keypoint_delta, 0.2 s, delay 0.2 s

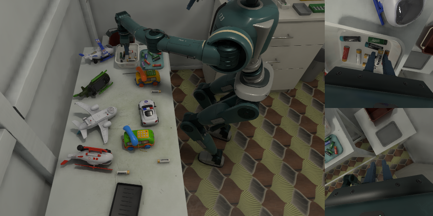R 162 687 1316, -42 90 9, 23 1 97, 18. L -204 834 1078, 0 100 0, -6 0 100, 21. Base. Camera 1614, 0 79 62, 100 0 0

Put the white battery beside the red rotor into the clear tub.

R500500500499500496501500504 L499488500
